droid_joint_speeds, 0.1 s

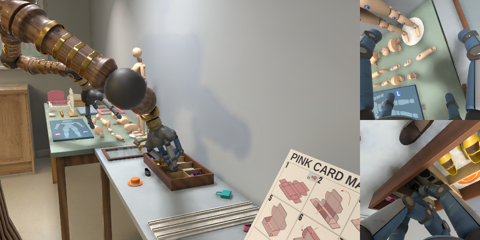R joints 36 60 -110 103 33 -85 73, 642 -98 40, 35 -17 -92, 93 14 33, 0, tips 0 35 114, 9 0 178, 0 -8 139, -10 0 179. L joints 107 69 -129 144 8 -81 165, 447 467 180, 52 35 -78, 45 -89 -10, 195, tips 0 110 179, 110 0 179, 0 -110 179, -110 0 179. Torso joints 461. Base. Camera 278 -1301 500, 30 93 -21, 95 -31 0

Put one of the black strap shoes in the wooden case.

[0.01, 0.00, -0.01, -0.04, -0.01, 0.04, -0.02, 1.00, 0.000, 0.000, 0.000, 0.000, 0.000, 0.000, 0.000, 0.000, 0.000, 0.000, 0.000, 0.000, 0.00, 0.00, 0.00, 0.00, 0.00, 0.00, 0.00, 0.00, 0.000, 0.000, 0.000, 0.000, 0.000, 0.000, 0.000, 0.000, 0.000, 0.000, 0.000, 0.000, 0.000, 0.000, 0.000, 0.00]
